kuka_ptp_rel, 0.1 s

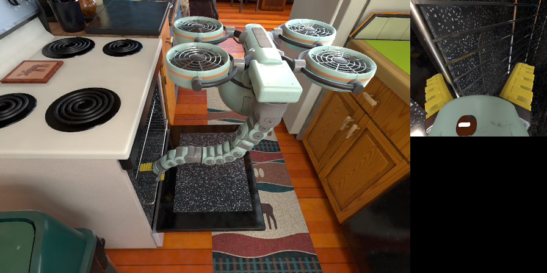R joints 90 9 0 17 0 -17 90, 244 -512 417, 0 -68 -73, 0 -73 68, 87. Torso joints 240. Camera 862 -261 1365, -69 3 -73, 2 100 3

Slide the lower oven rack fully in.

PTP_REL {A1 -0.28, A2 1.39, A3 0.10, A4 -1.99, A5 -0.15, A6 1.56, A7 0.19}
GRIP(87.0)
